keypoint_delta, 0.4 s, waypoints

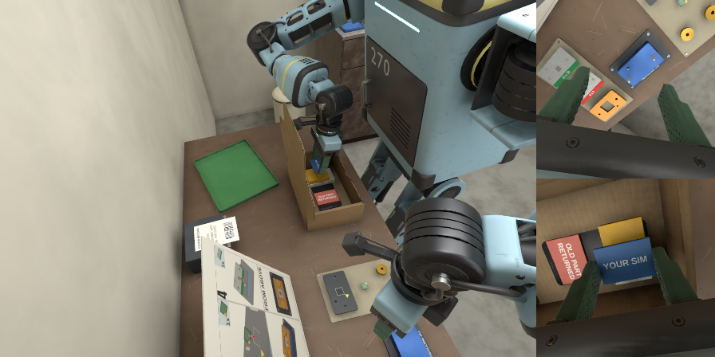R 85 616 611, -16 99 -3, -19 0 98, 53. L 145 480 140, 1 100 -1, 74 0 67, 70. Base. Camera 1505, -8 74 67, 99 11 0

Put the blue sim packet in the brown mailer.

R499533499501500491497501510 L500500500 B500500500
